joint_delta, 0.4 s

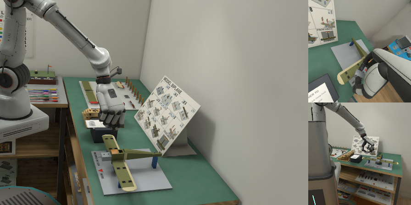R joints 57 -2 127 -39 44 44, 280 -405 142, -2 20 -98, -6 -98 -20, 15, tips 25 40 155, 25 89 157, 9 64 89, -14 61 80, -31 60 72. Torso joints 485. Base. Camera -599 -1291 793, 74 56 -38, 64 -75 16

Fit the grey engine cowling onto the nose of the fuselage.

R581504516429425691485t501509497i501492497m500500500r500500500l500500500 B500500500
